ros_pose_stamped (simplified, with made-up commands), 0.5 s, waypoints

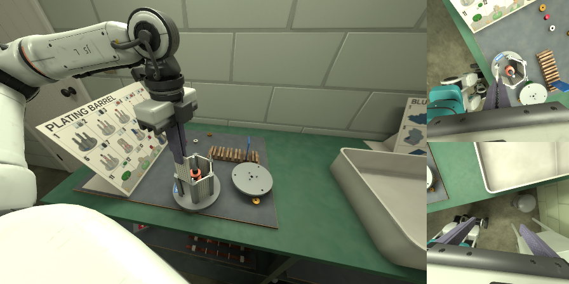R 383 -348 289, 0 0 -100, 0 -100 0, 128. L 327 265 224, 0 -1 -100, 100 7 0, 3. Head 32 38. Camera 143 46 489, 67 42 -62, 53 -85 0
right_pose: {position: {x: 0.3834, y: -0.3483, z: 0.2892}, orientation: {x: -1.000, y: 0.000, z: 0.000, w: 0.000}}
right_gripper: {position: 0.1280}
left_pose: {position: {x: 0.3266, y: 0.2646, z: 0.2239}, orientation: {x: 0.681, y: 0.732, z: -0.003, w: 0.002}}
left_gripper: {position: 0.0033}
head: {pan: 0.562, tilt: 0.663}

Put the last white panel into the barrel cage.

right_pose: {position: {x: 0.3835, y: -0.3482, z: 0.2892}, orientation: {x: -1.000, y: 0.001, z: 0.000, w: 0.000}}
left_pose: {position: {x: 0.3265, y: 0.2645, z: 0.1649}, orientation: {x: 0.678, y: 0.735, z: -0.002, w: 0.001}}
left_gripper: {position: 0.0000}
